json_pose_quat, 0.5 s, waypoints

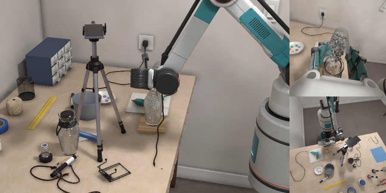R 583 -128 235, -8 -92 -39, -100 8 1, 69. Camera 300 1512 1017, 17 -87 -47, -98 -21 3
{"arm": {"position": [0.583, -0.128, 0.235], "rotation": [0.410, 0.568, -0.611, 0.370], "gripper": 0.069}}

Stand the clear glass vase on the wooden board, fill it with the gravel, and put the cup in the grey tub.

{"arm": {"position": [0.582, -0.126, 0.237], "rotation": [0.431, 0.555, -0.596, 0.389], "gripper": 0.060}}
